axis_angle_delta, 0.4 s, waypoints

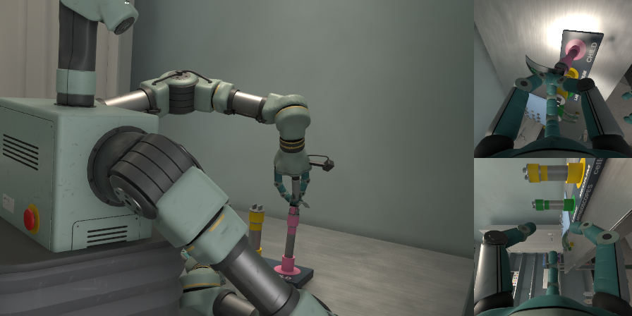R 407 62 101, 70 71 0, -36 36 -86, 62, tips 0 -39 147, 34 19 146, -34 20 147. L 634 26 213, 35 18 -92, -52 -78 -35, 0, tips 0 5 144, 6 -1 145, -5 -6 146. Base. Camera -399 -876 520, 67 73 -16, 74 -66 8

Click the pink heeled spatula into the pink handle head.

right position: 0.0 0.0 0.0; rotation: -0.96 -0.29 -0.01 0.1; gripper: 6.2; thumb: 0.0 -0.1 0.0; index: 0.0 0.0 0.0; middle: -0.1 0.0 0.1
left position: -0.2 0.4 -0.7; rotation: -0.29 -0.03 0.96 5.0; gripper: 3.0; thumb: 0.0 -1.5 -1.1; index: -2.2 1.1 -1.9; middle: 2.2 1.4 -2.0
base: 0.0 0.0 0.0
